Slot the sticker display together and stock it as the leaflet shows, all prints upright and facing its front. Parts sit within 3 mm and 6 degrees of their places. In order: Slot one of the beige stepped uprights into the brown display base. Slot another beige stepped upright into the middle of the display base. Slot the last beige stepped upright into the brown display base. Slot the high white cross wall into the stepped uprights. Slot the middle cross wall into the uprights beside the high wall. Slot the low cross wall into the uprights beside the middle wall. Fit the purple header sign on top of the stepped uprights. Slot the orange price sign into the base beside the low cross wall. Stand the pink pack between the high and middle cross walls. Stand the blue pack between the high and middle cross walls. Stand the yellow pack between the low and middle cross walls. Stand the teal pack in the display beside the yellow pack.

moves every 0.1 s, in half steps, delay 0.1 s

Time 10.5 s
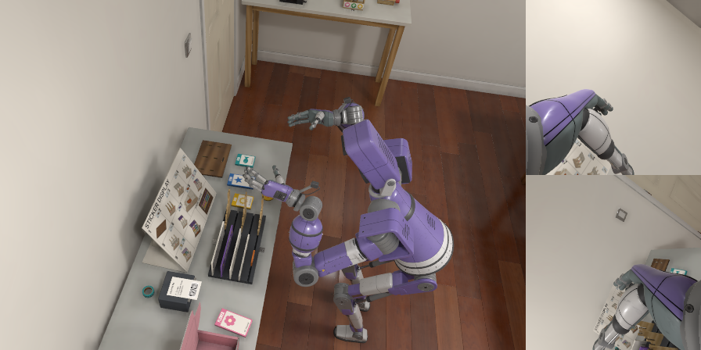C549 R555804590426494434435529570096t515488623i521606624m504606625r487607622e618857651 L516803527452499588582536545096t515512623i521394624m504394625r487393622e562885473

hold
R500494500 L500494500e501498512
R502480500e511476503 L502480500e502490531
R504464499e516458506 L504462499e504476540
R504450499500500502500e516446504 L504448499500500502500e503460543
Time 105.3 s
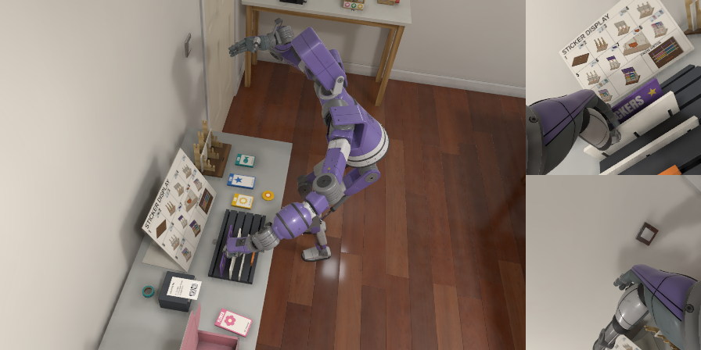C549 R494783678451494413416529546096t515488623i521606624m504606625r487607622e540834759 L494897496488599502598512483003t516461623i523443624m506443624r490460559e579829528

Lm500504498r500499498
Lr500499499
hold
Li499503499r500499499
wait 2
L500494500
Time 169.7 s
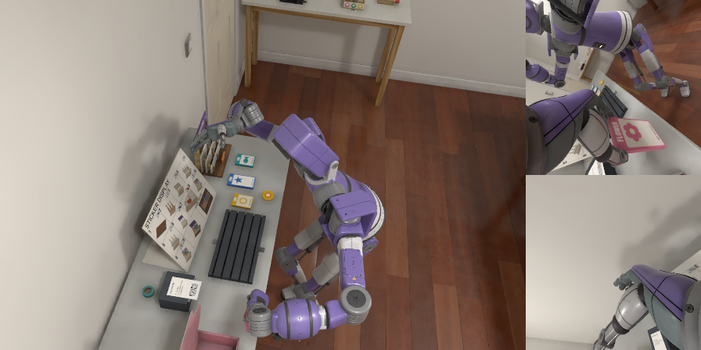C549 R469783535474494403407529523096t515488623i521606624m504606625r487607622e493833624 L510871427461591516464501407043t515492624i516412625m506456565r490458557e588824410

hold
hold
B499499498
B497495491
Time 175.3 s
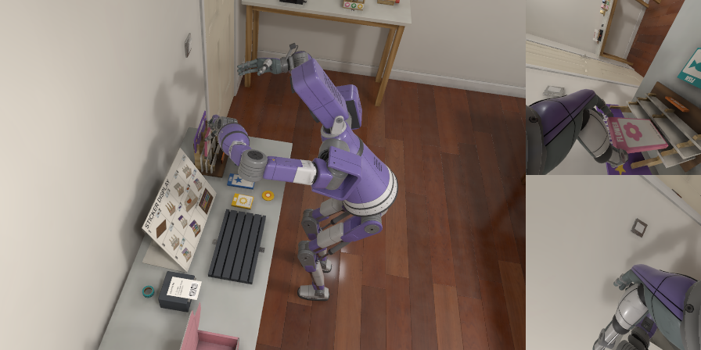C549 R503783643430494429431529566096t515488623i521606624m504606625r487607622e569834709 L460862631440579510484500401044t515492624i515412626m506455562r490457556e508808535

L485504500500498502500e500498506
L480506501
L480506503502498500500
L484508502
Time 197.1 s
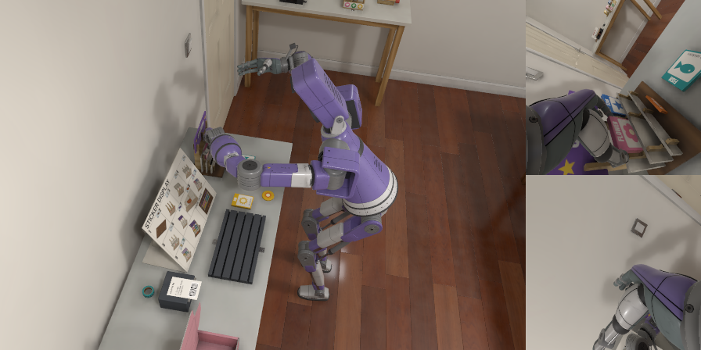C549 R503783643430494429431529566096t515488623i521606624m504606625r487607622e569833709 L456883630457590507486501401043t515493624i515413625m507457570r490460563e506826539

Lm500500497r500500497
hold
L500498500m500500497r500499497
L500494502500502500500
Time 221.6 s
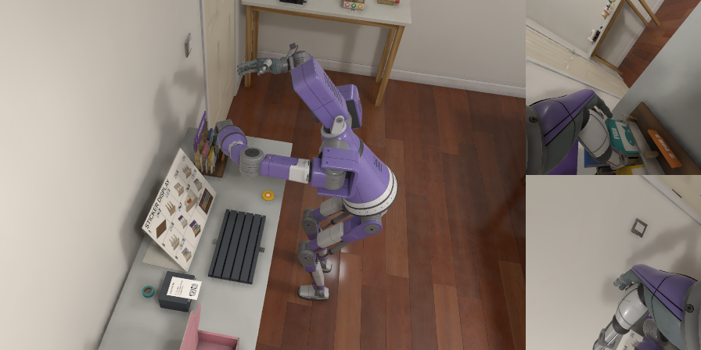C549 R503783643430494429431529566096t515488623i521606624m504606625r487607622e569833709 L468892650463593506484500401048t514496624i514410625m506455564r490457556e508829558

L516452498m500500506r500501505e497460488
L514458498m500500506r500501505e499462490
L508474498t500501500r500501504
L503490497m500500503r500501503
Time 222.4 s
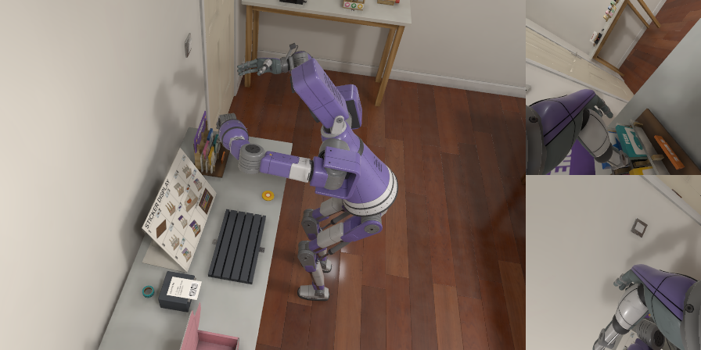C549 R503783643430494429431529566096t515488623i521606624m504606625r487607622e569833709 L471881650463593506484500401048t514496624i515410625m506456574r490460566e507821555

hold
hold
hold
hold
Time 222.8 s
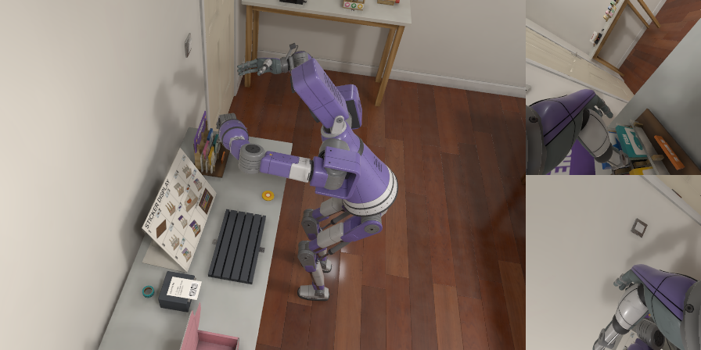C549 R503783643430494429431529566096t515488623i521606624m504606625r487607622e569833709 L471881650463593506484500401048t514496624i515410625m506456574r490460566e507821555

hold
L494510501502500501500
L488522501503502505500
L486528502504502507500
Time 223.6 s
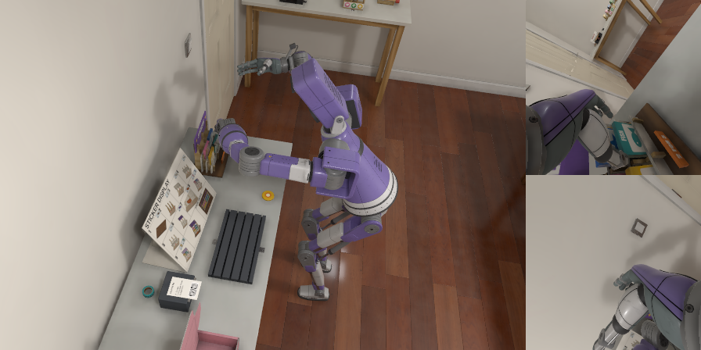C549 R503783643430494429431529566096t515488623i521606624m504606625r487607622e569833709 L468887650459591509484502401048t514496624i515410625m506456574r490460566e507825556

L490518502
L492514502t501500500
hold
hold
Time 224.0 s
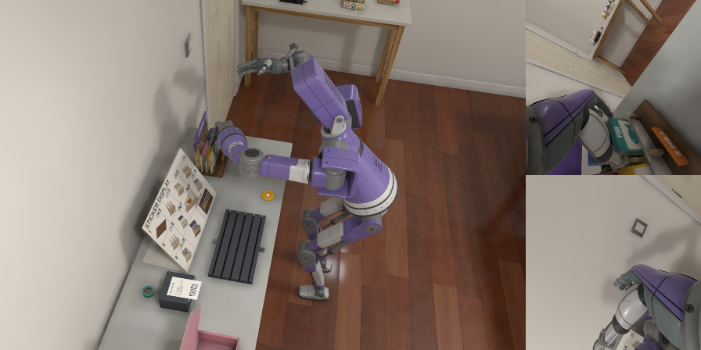C549 R503783643430494429431529566096t515488623i521606624m504606625r487607622e569833709 L466891651459591509484502401048t515496624i515410625m506456574r490460566e508829557

Lt500498500i500503500
Lt500496500i500506500
Lt500495500
Lt500498500i500503500
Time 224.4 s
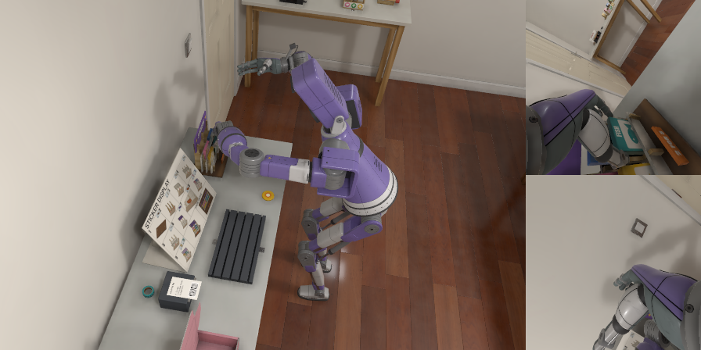C549 R503783643430494429431529566096t515488623i521606624m504606625r487607622e569833709 L466892651459591509484502401046t515495624i515412625m506456574r490460566e508829557

Lt500493500i501507500m500500498r500500499
Lt500489500i501511500m500500497r500500497
Lt500488500i501512500m500500497
Lt500487500i500513500m500500497r500500497
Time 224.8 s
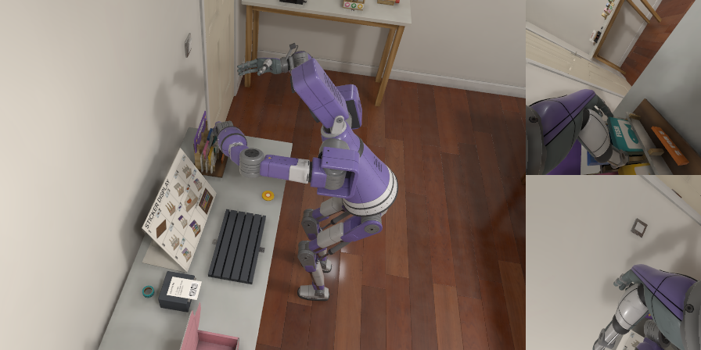C549 R503783643430494429431529566096t515488623i521606624m504606625r487607622e569833709 L466892651459591509484502401044t515494624i515414625m506456572r490460564e508829557

Lm500500497r500500497
Lt501487500m500500497
Lm500500497r500499497
hold
L502498500m500500497r500499497
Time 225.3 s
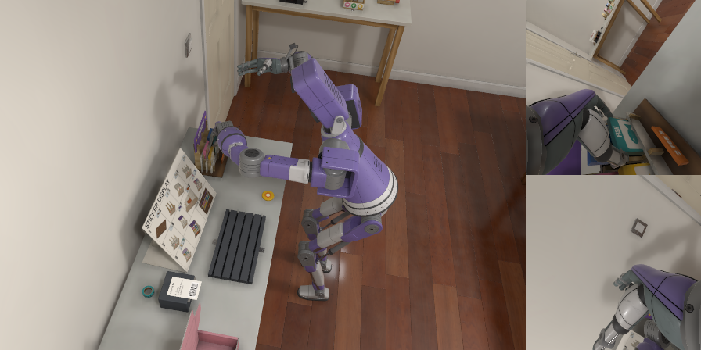C549 R503783643430494429431529566096t515488623i521606624m504606625r487607622e569833709 L466892651459591509484502401044t515494624i514414625m506456568r490460560e508829557

L502496500
L506496499m500500497r500499498
L510498498500502500500
L508500498
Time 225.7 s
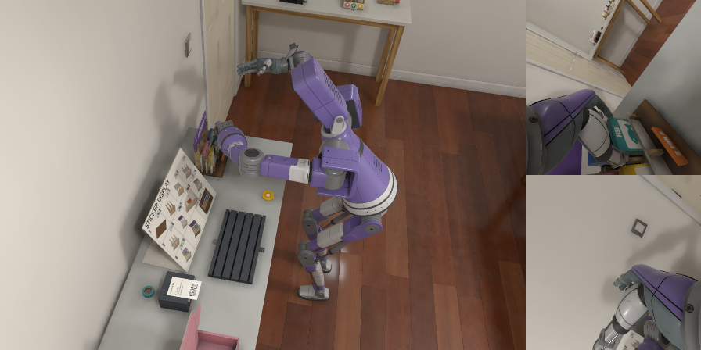C549 R503783643430494429431529566096t515488623i521606624m504606625r487607622e569833709 L466891650459591509484502401044t515494625i514414625m506456565r490458557e508829557

Lt500487500i502512500m500499499r500499499
L500502500
L500504500
L500504500
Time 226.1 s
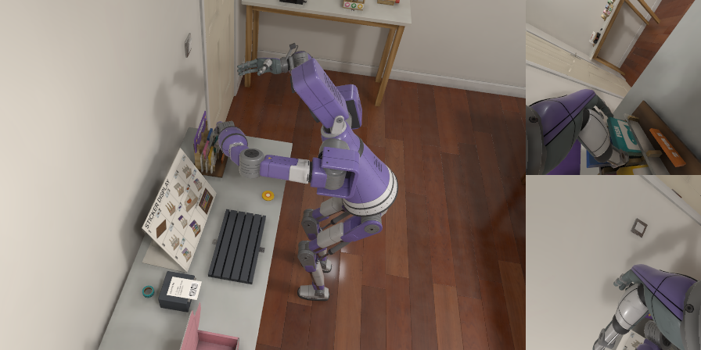C549 R503783643430494429431529566096t515488623i521606624m504606625r487607622e569833709 L467891650459591509483502402044t515494625i515414626m506455563r490457556e508828556

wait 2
Lt500494500i500507500
Lt501500500i500500501
Lt500501500i500499500
Lt500501500i500498500
L500500502t500501500
hold
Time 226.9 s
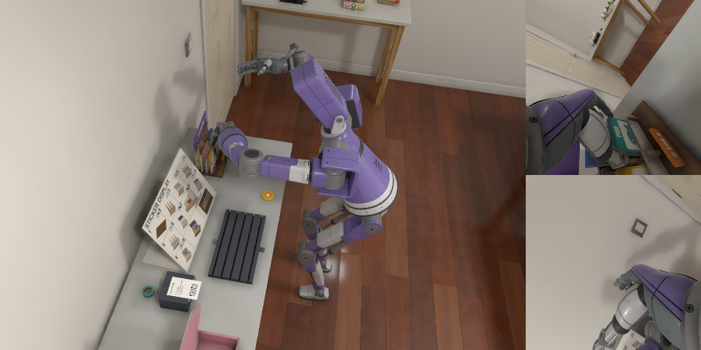C549 R503783643430494429431529566096t515488623i521606624m504606625r487607622e569833709 L467892650459591509483502402047t515496624i515412626m506455563r490457556e508829556

L504488499
L510468498e498466492
L516456496e497458488
L517454496i500499500m500501503r500501503
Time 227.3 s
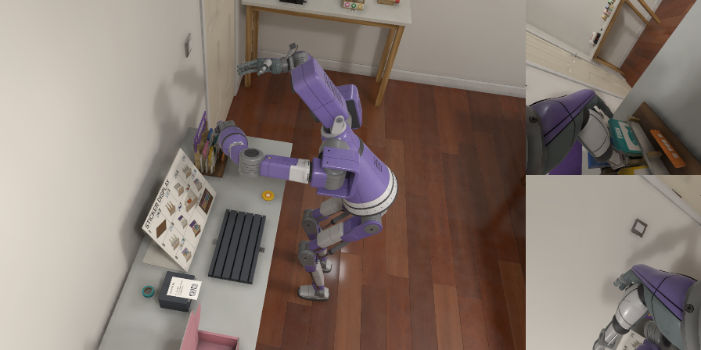C549 R503783643430494429431529566096t515488623i521606624m504606625r487607622e569833709 L468889650459591509483502402048t515496624i515411626m506455563r490457556e507826556

L513468495m500501507r500501505
L506482499m500502507r500501505
L502494500m500500506r500501506
Lm500500505r500501505
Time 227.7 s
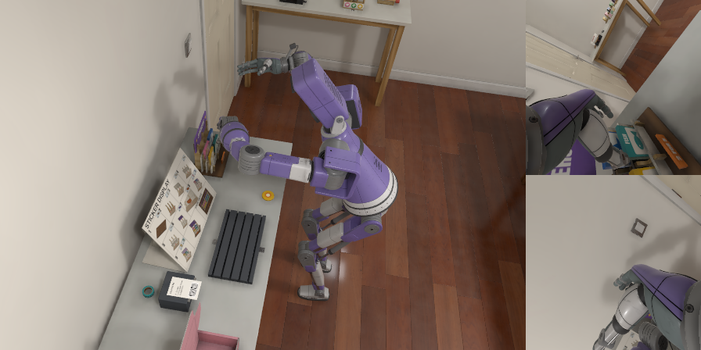C549 R503783643430494429431529566096t515488623i521606624m504606625r487607622e569833709 L471882650458591509483502402048t515496625i515410626m506457569r490458560e507821554

Lr500501504
hold
hold
Lr500500501
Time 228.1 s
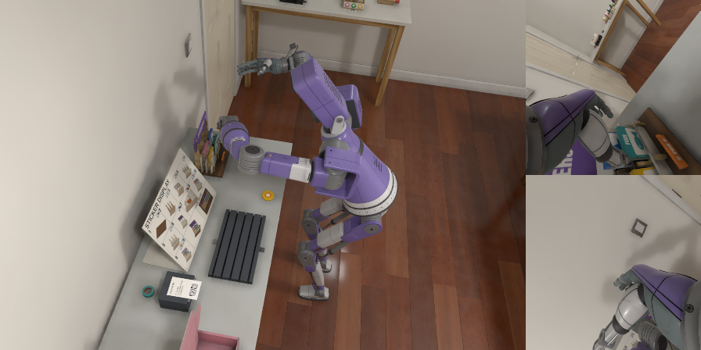C549 R503783643430494429431529566096t515488623i521606624m504606625r487607622e569833709 L471882650459591509483502402048t515496625i515410626m506457574r490460565e507820554

hold
hold
L491500473500498500500
L482500445
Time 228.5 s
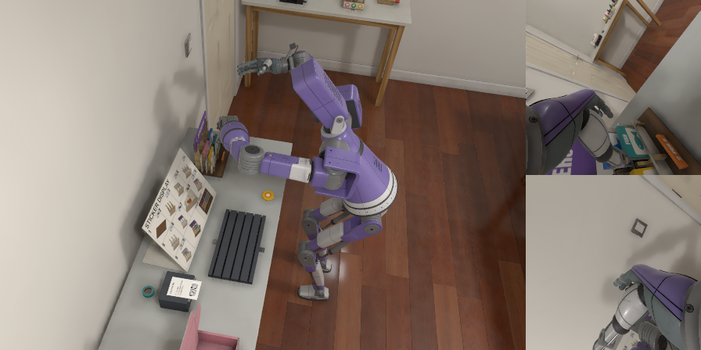C549 R503783643430494429431529566096t515488623i521606624m504606625r487607622e569833709 L471882650459591509483502402048t515496625i515410626m506457574r490460566e507820554

L474500422500498500500
L475504420500498500500e497496433
L479512433500496500500
L486518454
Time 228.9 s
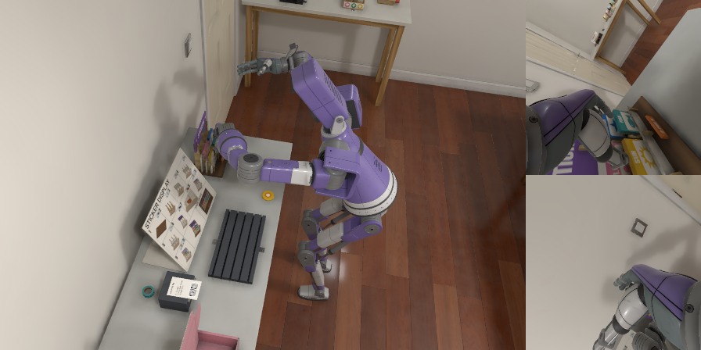C549 R503783643430494429431529566096t515488623i521606624m504606625r487607622e569834709 L466882636458590508484502401048t515496625i515410626m506457574r490460566e506820541

L492516475
hold
hold
L500500500
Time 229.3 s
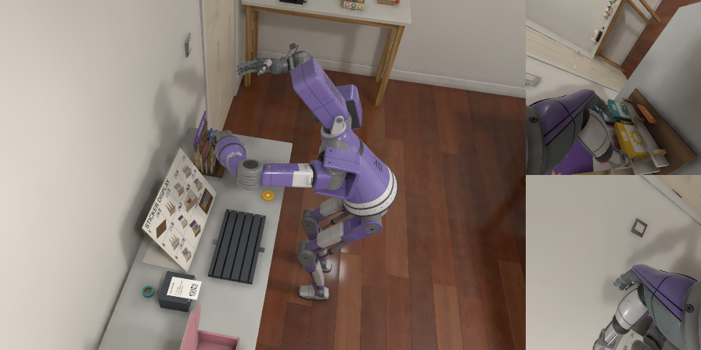C549 R503783643430494429431529566096t515488623i521606624m504606625r487607622e569833709 L464885629458591508486502401048t515496625i515410626m506457574r490460566e507822536

hold
hold
L495502497508500498500
L491502496518502498500
L488504493524502496500
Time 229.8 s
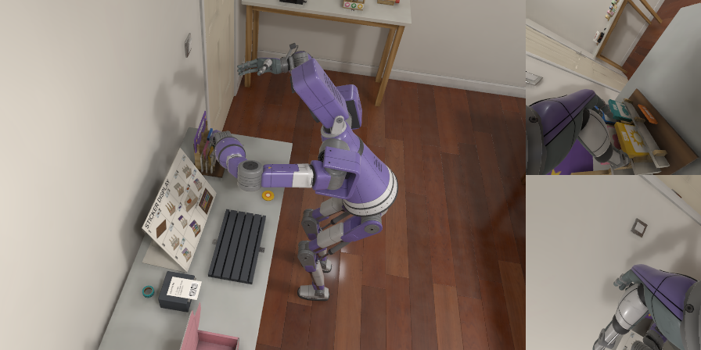C549 R503783643430494429431529566096t515488623i521606624m504606625r487607622e569833709 L464885629459590511485506401048t515496625i515410626m506457574r490460566e507822535

L488504493526502496500
L488504495526502496500
L488508495522502497500
L491516496516500498500
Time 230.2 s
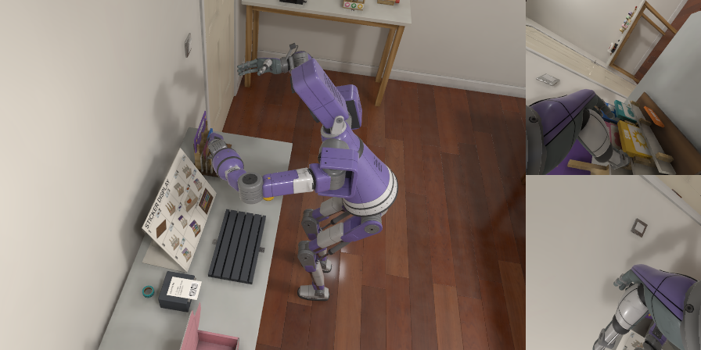C549 R503783643430494429431529566096t515488623i521606624m504606625r487607622e569833709 L462886628462588528484524404048t515496625i515410626m506457574r490460566e508832529

L496524499
L499518504
L502506508
L504500507
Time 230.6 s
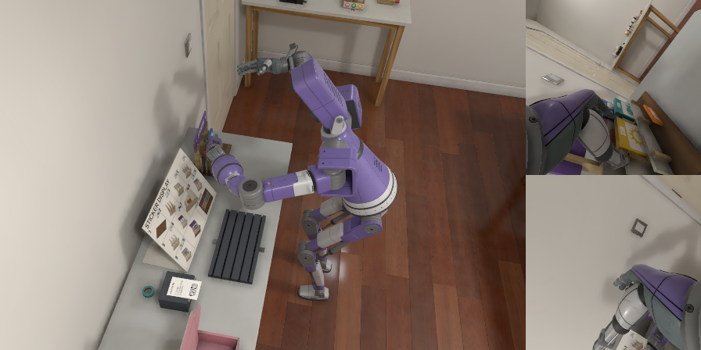C549 R503783643430494429431529566096t515488623i521606624m504606625r487607622e569833709 L461889629462587532485529405048t515496625i515410626m506457574r490460566e509839527

L503500505
hold
hold
L499500496
L498500492
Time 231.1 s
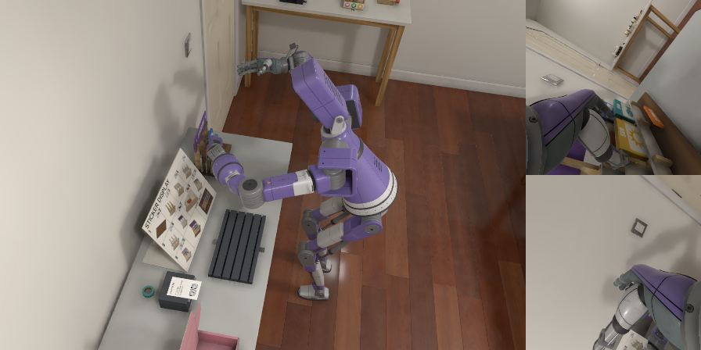C549 R503783643430494429431529566096t515488623i521606624m504606625r487607622e569833709 L461889629462587532485528405048t515496625i515410626m506457574r490460566e509839528

hold
hold
hold
L505472495t500507500i500493500e498474490
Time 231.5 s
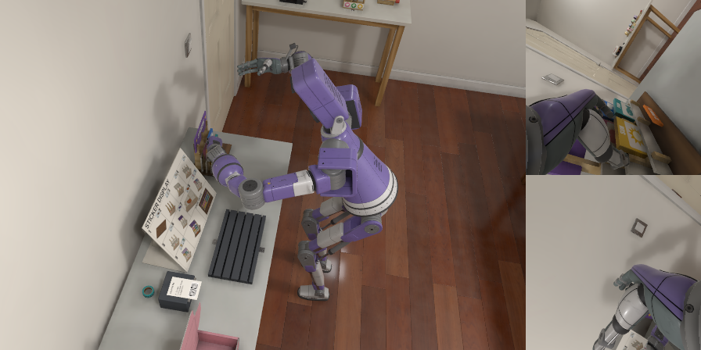C549 R503783643430494429431529566096t515488623i521606624m504606625r487607622e569833709 L461889628462587532485528405048t515496624i515410626m506457574r490460566e509839527

L514442488t500510500i500490500e498454476
L530430472t500508500e503442456
L546436455e512440435
L557444446e521442427
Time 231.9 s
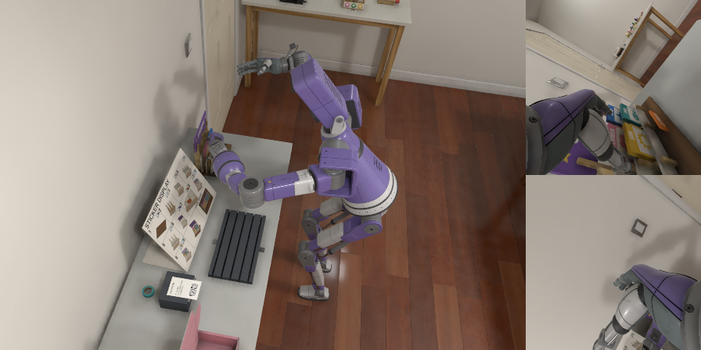C549 R503784643430494429431529566096t515488623i521606624m504606625r487607622e569833709 L464880626462587532485528405062t515505625i515400626m506457574r490460566e509832523

L564448443e525448430
L564450443e532454430
L560452444
L552458454
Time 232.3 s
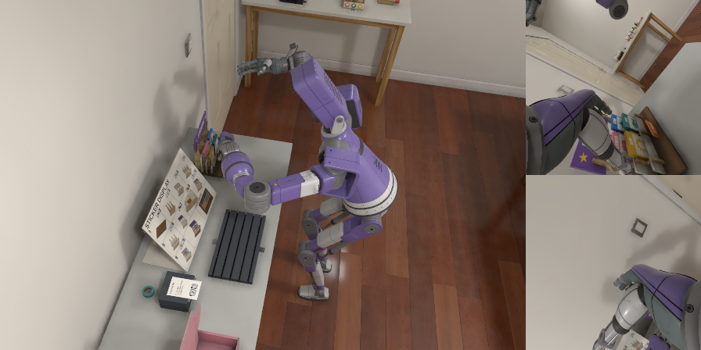C549 R503783643430494429431529566096t515488623i521606624m504606625r487607622e569833709 L476869614462587532485528405062t515506625i515400626m506457574r490460566e515820508

L539470465
L522482480
L509494494
L502498500
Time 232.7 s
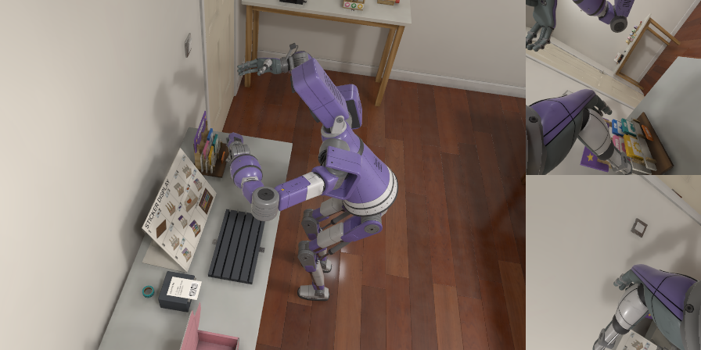C549 R503783643430494429431529566096t515488623i521606624m504606625r487607622e569833709 L485862607462587532485528405062t515506625i515400626m506457574r490460566e520817499

hold
hold
hold
hold
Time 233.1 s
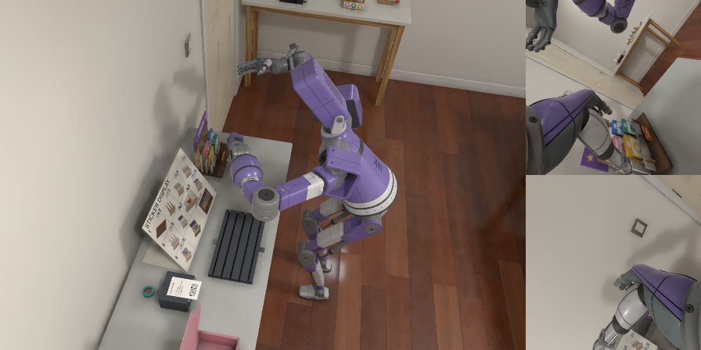C549 R503783643430494429431529566096t515488623i521606624m504606625r487607622e569833709 L485862607462587532485528405062t515506625i515400626m506457574r490460566e520817498

hold
hold
hold
hold
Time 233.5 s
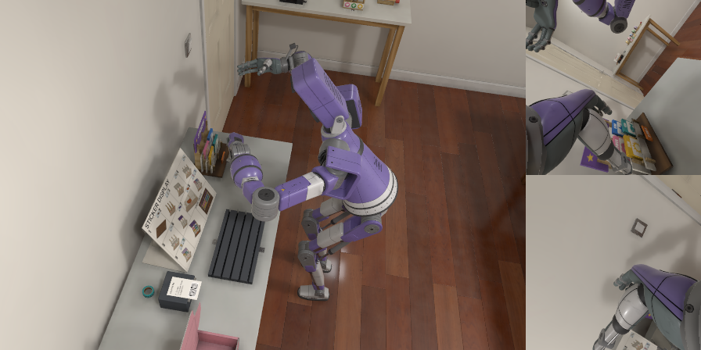C549 R503783643430494429431529566096t515488623i521606624m504606625r487607622e569833709 L485862607462587532485528405062t515506625i515400626m506457574r490460566e520817499

hold
hold
hold
hold
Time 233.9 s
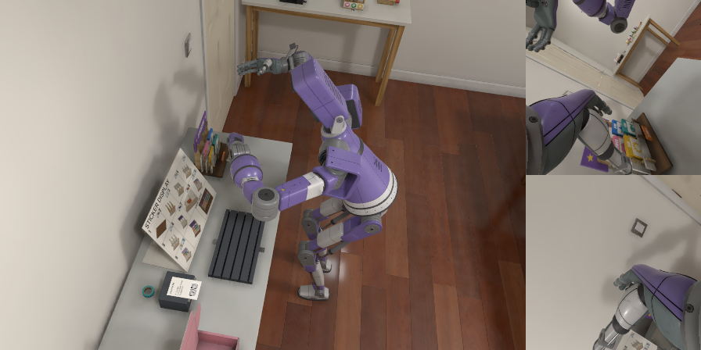C549 R503783643430494429431529566096t515488623i521606624m504606625r487607622e569833709 L485862607462587532485528405062t515506625i515400626m506457574r490460566e520817499

done
